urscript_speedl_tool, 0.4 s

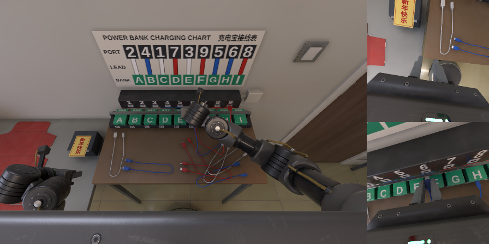R 44 607 472, 0 75 67, 100 0 0, 16. L -408 618 184, 3 92 39, 100 0 -9, 27. Base. Head 0 56. Camera 770, 0 83 56, 100 0 0

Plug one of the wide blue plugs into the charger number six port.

speedl(in_tool([0.017, -0.002, 0.016, 0.00, 0.00, 0.00]), a=5) # right
rq_move(255) # right
speedl(in_tool([0.000, 0.000, 0.000, 0.00, 0.00, 0.00]), a=5) # left
rq_move(193) # left
set_base([0.000, 0.000, 0.000])
set_head([0.00, 0.00])
